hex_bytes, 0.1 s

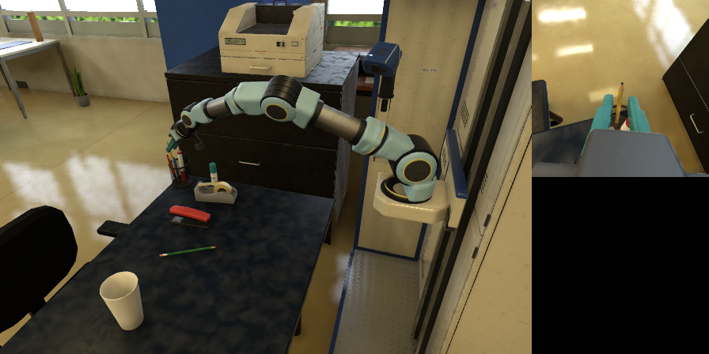R -386 624 1231, -54 71 45, 63 -2 78, 20. Camera 783, -2 53 85, 100 4 0

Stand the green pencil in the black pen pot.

8088027BE800800800C17
